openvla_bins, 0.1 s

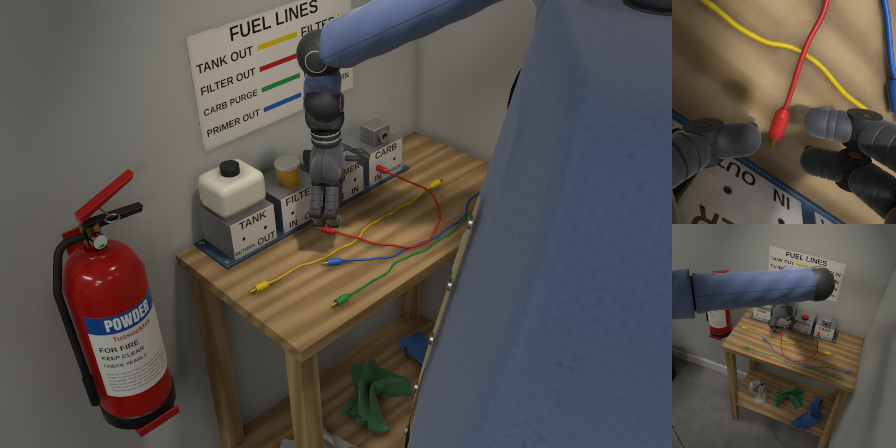R -9 -17 1541, 6 82 57, -20 57 -80, 28, tips 0 -27 159, 15 23 160, -15 23 160. Base. Camera 919, -4 -82 -57

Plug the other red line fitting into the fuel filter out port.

128 131 130 128 133 131 39 128 124 130 128 130 130 128 130 130 128 128 128
